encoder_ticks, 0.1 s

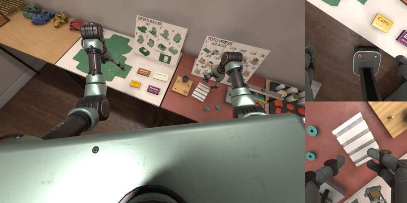R joints 18 30 74 31 -94 -28, 494 -444 142, -1 5 -100, 94 34 0, 36, tips 0 -27 145, 12 26 146, -12 26 147. L joints 37 -6 76 -5 -113 92, 589 192 265, 0 0 -100, 0 -100 0, 126, tips 0 75 145, 12 -74 147, -12 -74 147. Torso joints 945. Base. Camera 113 -8 832, 39 -4 -92, -11 -99 0
2248,2385,2885,2398,978,1735,36,0,-27,145,12,26,146,-12,26,147,2464,1980,2916,1988,764,3090,126,0,75,145,12,-74,147,-12,-74,147,945,0,0,2048

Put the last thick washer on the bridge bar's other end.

2241,2304,2895,2328,989,1731,36,0,-27,145,12,26,146,-12,26,147,2464,1980,2916,1989,764,3090,126,0,75,145,12,-74,147,-12,-74,147,945,0,0,2048
